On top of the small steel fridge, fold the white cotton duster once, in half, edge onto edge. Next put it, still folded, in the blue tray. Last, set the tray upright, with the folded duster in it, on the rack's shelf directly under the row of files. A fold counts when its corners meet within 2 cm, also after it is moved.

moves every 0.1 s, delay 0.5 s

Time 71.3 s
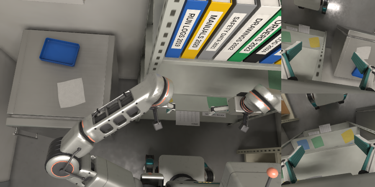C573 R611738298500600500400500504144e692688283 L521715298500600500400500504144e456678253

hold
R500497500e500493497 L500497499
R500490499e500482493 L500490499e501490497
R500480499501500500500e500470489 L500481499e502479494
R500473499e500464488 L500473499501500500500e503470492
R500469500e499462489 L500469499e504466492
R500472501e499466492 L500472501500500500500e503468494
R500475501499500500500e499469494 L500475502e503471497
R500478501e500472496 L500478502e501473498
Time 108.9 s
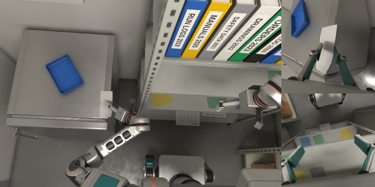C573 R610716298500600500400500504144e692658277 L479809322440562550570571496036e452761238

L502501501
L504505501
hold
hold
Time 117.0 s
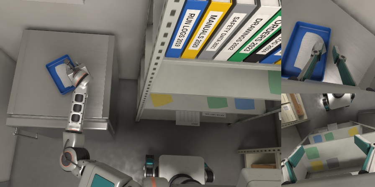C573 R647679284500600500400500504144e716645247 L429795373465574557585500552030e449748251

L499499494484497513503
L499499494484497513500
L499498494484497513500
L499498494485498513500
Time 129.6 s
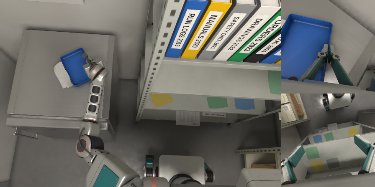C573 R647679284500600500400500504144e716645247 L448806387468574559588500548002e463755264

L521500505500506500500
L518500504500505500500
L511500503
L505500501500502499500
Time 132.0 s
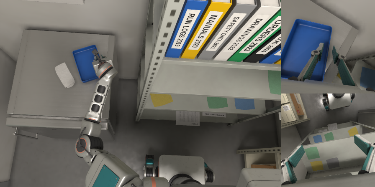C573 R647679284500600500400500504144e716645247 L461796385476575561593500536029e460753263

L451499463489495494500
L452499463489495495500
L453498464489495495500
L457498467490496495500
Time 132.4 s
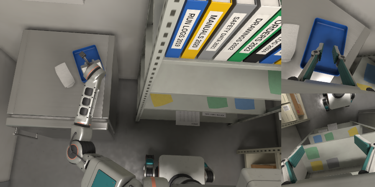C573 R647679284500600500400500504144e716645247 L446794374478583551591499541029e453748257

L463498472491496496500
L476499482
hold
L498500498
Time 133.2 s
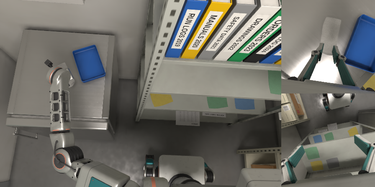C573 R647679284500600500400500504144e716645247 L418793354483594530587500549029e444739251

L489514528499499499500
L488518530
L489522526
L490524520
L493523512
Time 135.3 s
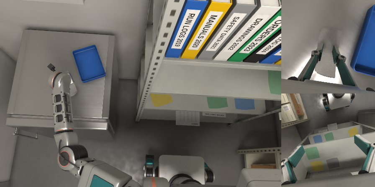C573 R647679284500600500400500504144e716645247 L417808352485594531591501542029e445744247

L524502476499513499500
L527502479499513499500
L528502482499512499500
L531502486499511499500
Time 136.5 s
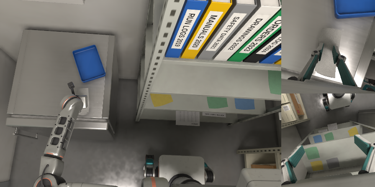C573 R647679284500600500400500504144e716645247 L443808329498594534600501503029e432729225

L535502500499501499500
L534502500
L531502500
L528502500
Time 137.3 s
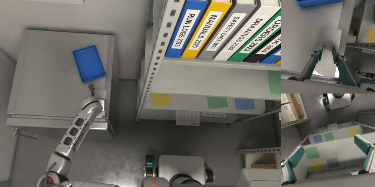C573 R647679284500600500400500504144e716645247 L466808327501594534600501496029e435735228

L501489499500501500500
L503487498501501505500
L507487495502501510500
L511488493503501514500
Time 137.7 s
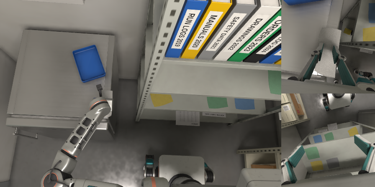C573 R647679284500600500400500504144e716645247 L474808327501594534600500496029e436739229

L513488492503501517504
L513491492503501519500
L512494493504501520506
L512498493504501519500
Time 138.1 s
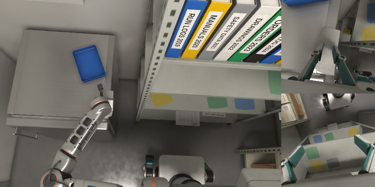C573 R647679284500600500400500504144e716645247 L474805327500594534600502495029e436737230

L511500493504501519503
L511500493503501519500
L511500493503502520500
L511500493503502520500
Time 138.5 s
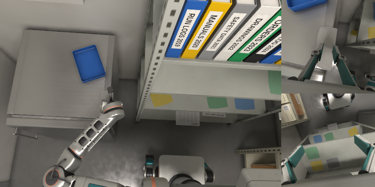C573 R647679284500600500400500504144e716645247 L479800323480590539597525494035e439743234

L511500493504501520504
L511500493503501518500
L509500494503501515500
L506500496
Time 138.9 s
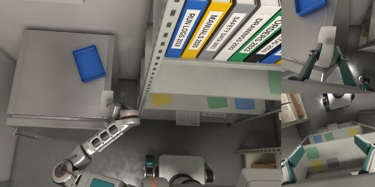C573 R647679284500600500400500504144e716645247 L483800321460580544588547495038e446752238

L502500498501500504500
hold
hold
hold
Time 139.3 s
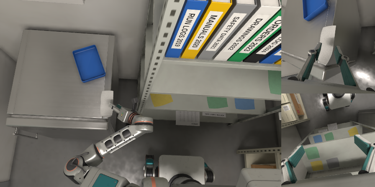C573 R647679284500600500400500504144e716645247 L487800318444567549575566496042e454763241

L494515515503503501500
L487528528505505501500
L479530527505505501500
L476522515503503500497
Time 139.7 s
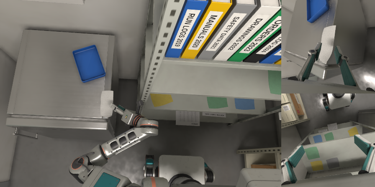C573 R647679284500600500400500504144e716645247 L488800317440563550571570496042e455765241

L483508504
L492497500500501499494
L498491500
L500489500500500499494
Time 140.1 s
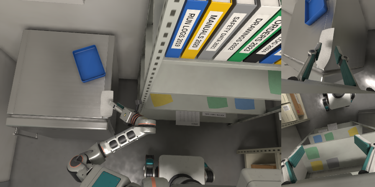C573 R647679284500600500400500504144e716645247 L484807324441560555570572497042e452760243

L499490500
L498491500500500500490
L498494500
L499496501500500500481
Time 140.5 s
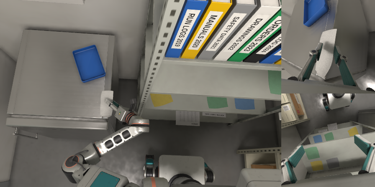C573 R647679284500600500400500504144e716645247 L480808326442560556570571496036e449756242

L502501501
L504504501
L504505501
hold
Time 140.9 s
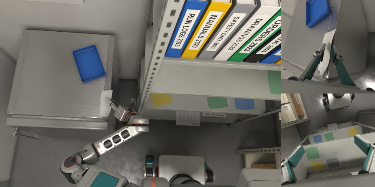C573 R647679284500600500400500504144e716645247 L479805325443560556570571497020e448755242

L500500500
L499498500
L497492500
L494485501
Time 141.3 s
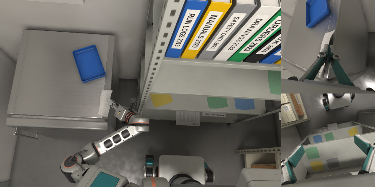C573 R647679284500600500400500504144e716645247 L480806326443560556571571497001e449755242

L490476501
L487470502
L484465504500500501500
L481463507
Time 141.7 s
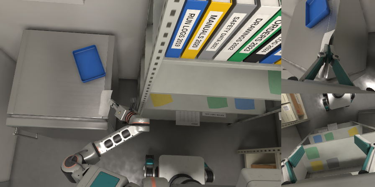C573 R647679284500600500400500504144e716645247 L480805326443560556570571497001e449755242

L478464512500498502500
L476466519500497502500
L474475527500494503500
L472482534501492504500
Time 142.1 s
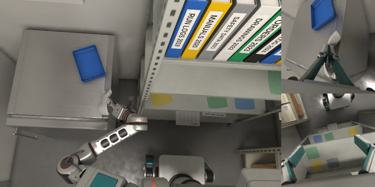C573 R647679284500600500400500504144e716645247 L476795327443560556570571497001e445749242

L471491540501489505500
L469494544502488505500
L469496545502487505500
L470497545502488505500
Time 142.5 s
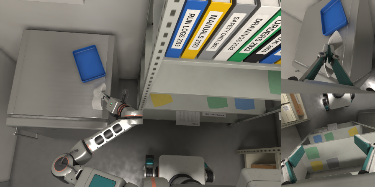C573 R647679284500600500400500504144e716645247 L469784332440559555569572498001e443744242

L472498544502489505500
L473500542502490506500
L475504539502492506500
L478507537502494506500
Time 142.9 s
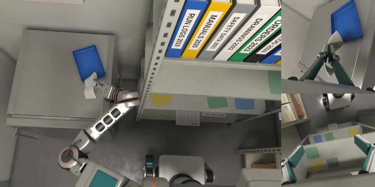C573 R647679284500600500400500504144e716645247 L457780349429554544564576510001e450747254

L480509535501495506500
L482509533501495507500
L484509529501496506500
L488507523501498505500
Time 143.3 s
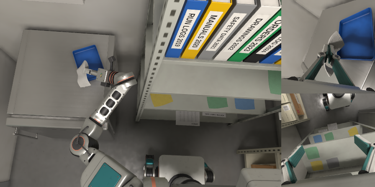C573 R647679284500600500400500504144e716645247 L447780364420549535557580519001e460748267

L492504514501499503500
hold
L499501502
hold
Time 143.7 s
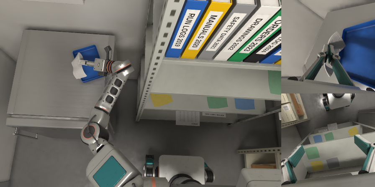C573 R647679284500600500400500504144e716645247 L441784376414542529549584524001e471746278

hold
hold
hold
hold
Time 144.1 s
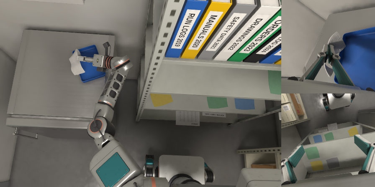C573 R647679284500600500400500504144e716645247 L439784380413540528547585525001e475745281

hold
hold
hold
L486498501500501498500
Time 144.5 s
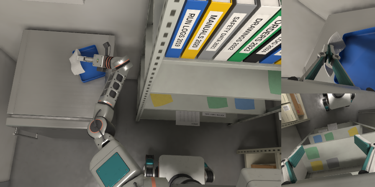C573 R647679284500600500400500504144e716645247 L439785380413540528547585525001e475745281

L472497501500501496500
L461498502499501494500
L462502502498501493500
L472508503497501494500
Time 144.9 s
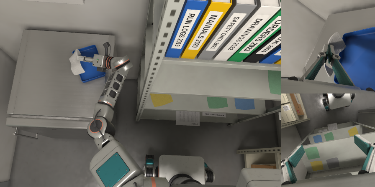C573 R647679284500600500400500504144e716645247 L439785380413540528547585525001e475745281

L484514502497500495500
L497516501498500497500
R500500500 L505514500
L513511499499500500500
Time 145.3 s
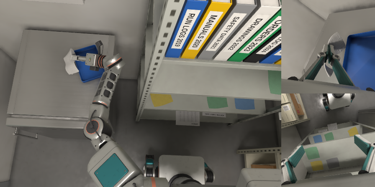C573 R647679284500600500400500504144e716645247 L427784381416546528552582523001e471742280

L518507498499500502500
L522505497
L522505496499500503500
L521506497
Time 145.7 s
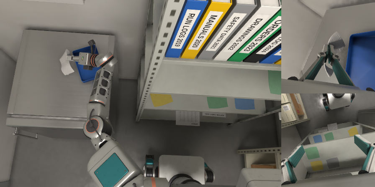C573 R647679284500600500400500504144e716645247 L424789382418550527556580521001e472741281

L519506499499500503500
L513504500
L506502500499500501500
hold
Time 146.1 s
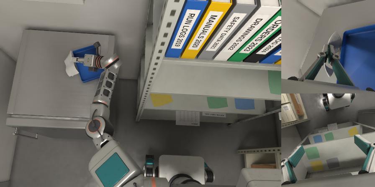C573 R647679284500600500400500504144e716645247 L431792380417549527554582520001e474744281

hold
hold
L507504500500499501500
L513509500499499501500
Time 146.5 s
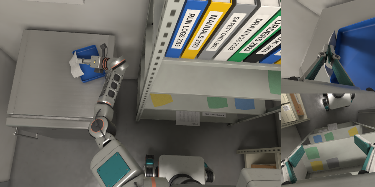C573 R648679284500600500400500504144e716645247 L436793380416547526552583519001e476746281

L518513501499500502500
L517514502499500503500
L517512504
L517510505
L518506506500500499500
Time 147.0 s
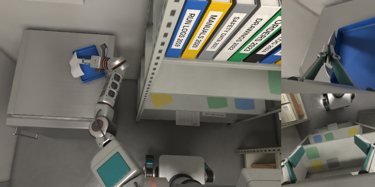C573 R647679284500600500400500504144e716645247 L437794380416547526552583519001e478747282

L516504507500500498500
L514503507501500497500
L511502506
L507502503501500498500
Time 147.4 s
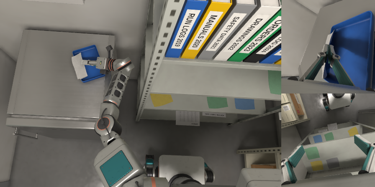C573 R647679284500600500400500504144e716645247 L443798380414545525550585518001e483748284

hold
hold
L500500500
hold
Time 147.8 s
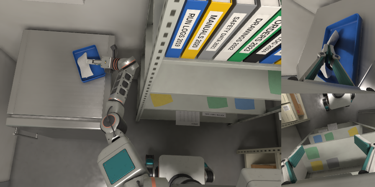C573 R647679284500600500400500504144e716645247 L449800383415547525552584519001e489748286

hold
hold
hold
hold
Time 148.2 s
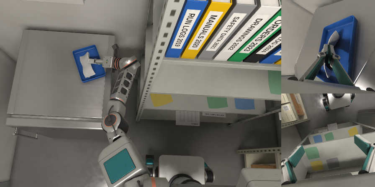C573 R647679284500600500400500504144e716645247 L450801383416548526553583519001e489748286

hold
L505501502501500497500
L509502504503500493500
L511504505505500487500
L509506504506500484500
L506507503507500481500
L504507502508500481500
L501506502507500482500e477497488
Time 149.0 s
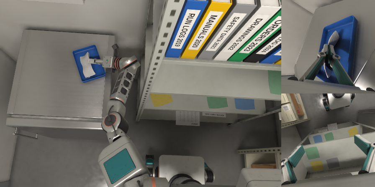C573 R647679284500600500400500504144e716645247 L451801384417549526554582520001e489748286

L500505501506501485518e478496489
L497501499504501489500
L496498497503500492528
L495497497503500492500
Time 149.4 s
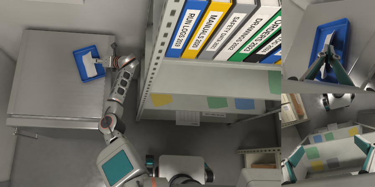C573 R647679284500600500400500504144e716645247 L455803385428563530569568525001e483748284

L498497498503500491500
L501497500504500490500
L505496501504500490500
L506489502505500490500
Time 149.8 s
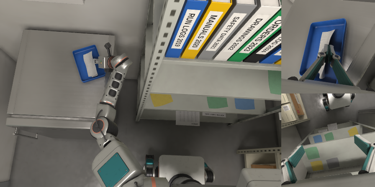C573 R647679284500600500400500504144e716645247 L454804385440572535580553529011e476747280

L507482503507501490500
L509480503509501489500
L512484504511502487500
L514490504512501486500
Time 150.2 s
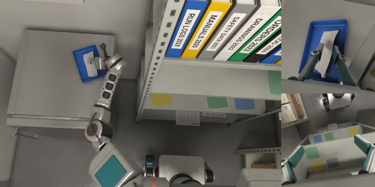C573 R647679284500600500400500504144e716645247 L454803384448577538585542531030e471747277

L515495504513501485500
L514498504512501486500
L512499503510501489500
L508499503506501493500
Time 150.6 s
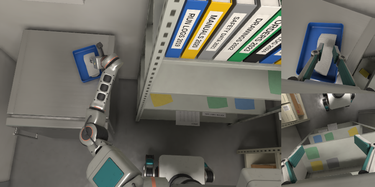C573 R647679284500600500400500504144e716645247 L457797385459579545590528533030e465746273

L504499502
hold
hold
L499511502501500500488
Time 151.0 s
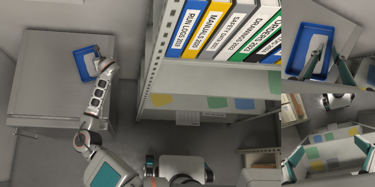C573 R647679284500600500400500504144e716645247 L462795387474578557594506535030e460747267

L498521505501500500487
L498527507
L497524507
L498518504
